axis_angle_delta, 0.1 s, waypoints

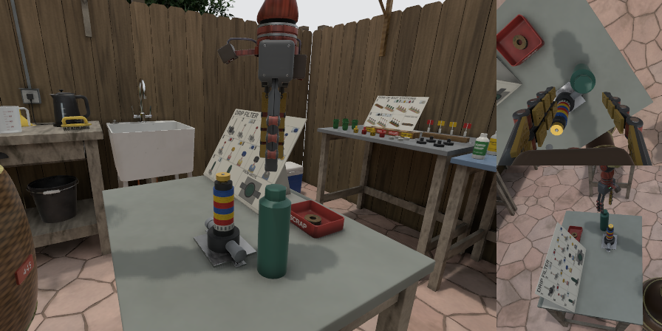R 656 -118 231, 0 0 -100, -38 -93 0, 78. Base. Camera 481 -540 338, 29 92 -27, 96 -29 2

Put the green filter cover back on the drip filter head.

position: 0.8 -1.3 -1.2; rotation: -0.03 -0.02 1.00 10.0
base: 0.1 0.0 0.0
